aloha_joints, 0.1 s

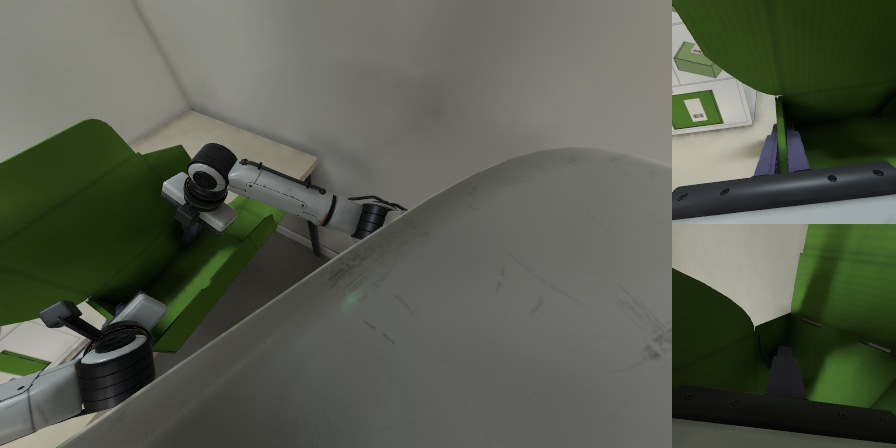R joints 40 2 -41 84 36 -78 105, 554 78 845, 33 49 -81, -77 -36 -53, 0. L joints 85 39 -127 127 -163 95 -48, 465 251 834, 71 34 -61, 43 -90 0, 9. Torso joints 356. Base. Head -37 57. Camera 126 -42 1312, 44 -33 -84, -60 -80 0
[1.476, 0.681, -2.222, 2.223, -2.837, 1.660, -0.831, 0.07, 0.701, 0.038, -0.713, 1.472, 0.625, -1.356, 1.831, 0.00, 0.356, 0.000, 0.000, 0.000, -0.639, 0.992]

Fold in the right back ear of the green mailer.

[1.477, 0.683, -2.226, 2.227, -2.845, 1.657, -0.832, 0.06, 0.677, 0.077, -0.688, 1.522, 0.670, -1.385, 1.814, 0.00, 0.356, 0.000, 0.000, 0.000, -0.639, 0.992]
